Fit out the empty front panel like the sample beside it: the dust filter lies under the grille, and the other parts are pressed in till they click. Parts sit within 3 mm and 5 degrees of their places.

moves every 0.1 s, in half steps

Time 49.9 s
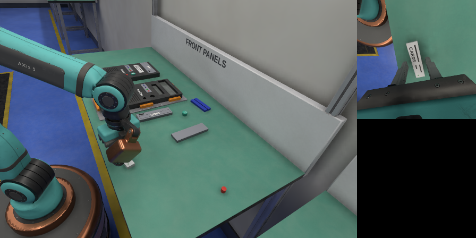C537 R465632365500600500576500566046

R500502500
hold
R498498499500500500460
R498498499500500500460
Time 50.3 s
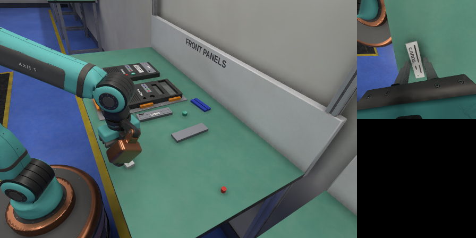C537 R465632365500600500576500566026

R498498499500500500465
hold
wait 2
R500480515500502500500
R505460536
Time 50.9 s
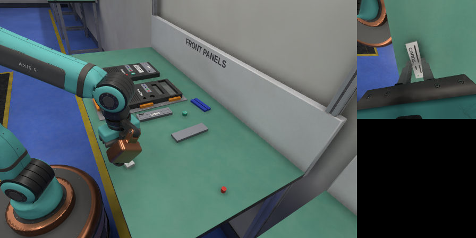C537 R465632365500600500576500565025

R511434574500504500500
R516422604502506501500
R522434632502508501500
R525460646502508501500
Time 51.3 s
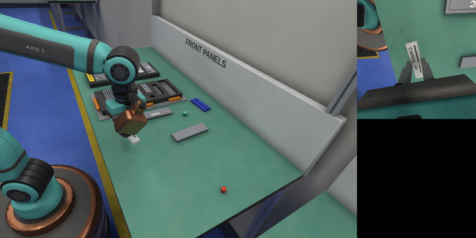C537 R468620379500600499578500563025

R527482653502508501500
R527494653503508499500
R527498653503508499500
R527500653503508499500
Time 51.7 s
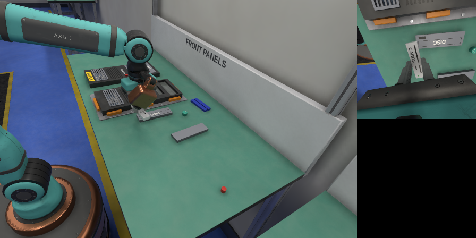C537 R474617411500600499581500558025

R527498653502508501500
R527498653504510502500
R527500653504510502500
R527502653503508499500
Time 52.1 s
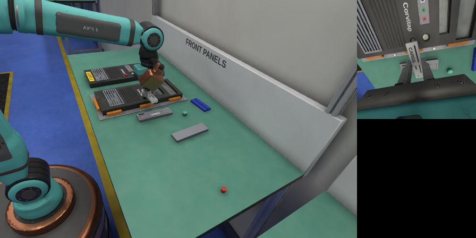C537 R479617440500600499585500553025

R525512646503508499500
R522524632502508501500
R516532599
R510530567
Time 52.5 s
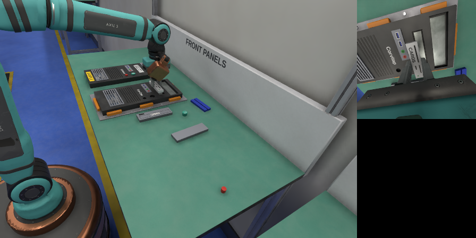C537 R484620464500600499587501549025

R504518532503502499500
R502506512
hold
hold
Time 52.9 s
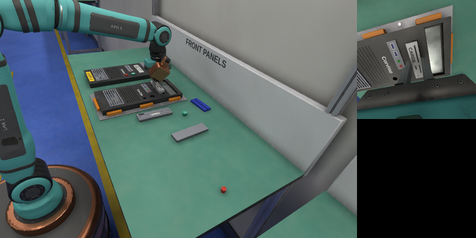C537 R484623469500600501587500549025

hold
hold
R501498498
hold
hold
R498498499
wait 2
R498502499
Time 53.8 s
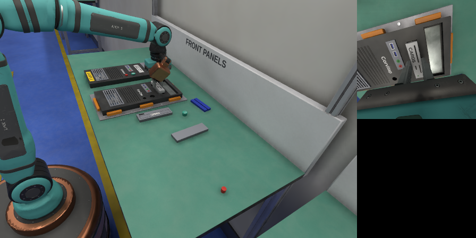C537 R485623469500600500587500549025

R498508499500498500500
R498516499
R498522499
R498534499
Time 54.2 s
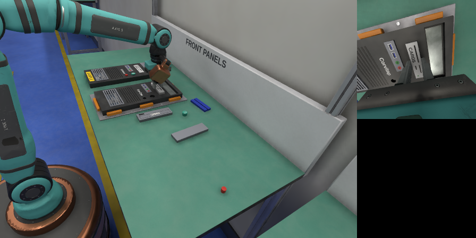C537 R485626469500600500587500549025

R498540499
R498538499
hold
R498520499
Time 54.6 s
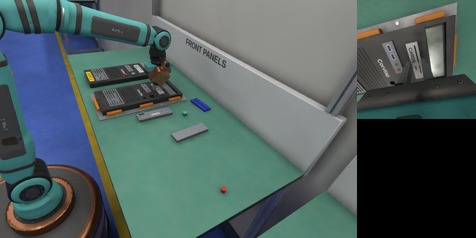C537 R485627469501600501587499549025

R498504499
R498498499
R499494497500500500510
hold
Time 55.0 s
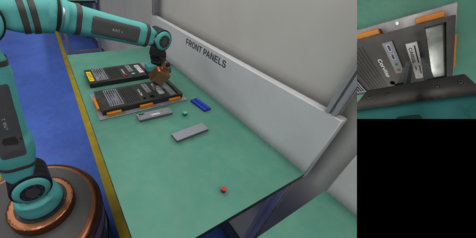C537 R485627469500600500587500549025

hold
hold
R498496499
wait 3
R498482495500496500500
